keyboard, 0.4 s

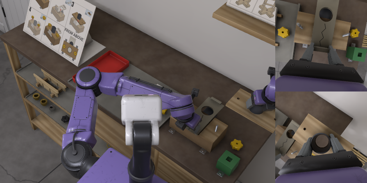R 457 1035 906, -3 89 46, 100 0 8, 58. L 208 1102 856, 28 91 32, 75 0 -66, 47. Base. Camera 1199, 1 73 68, 100 -1 0

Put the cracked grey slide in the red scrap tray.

R> x10 L> a34 r39 w23 x10
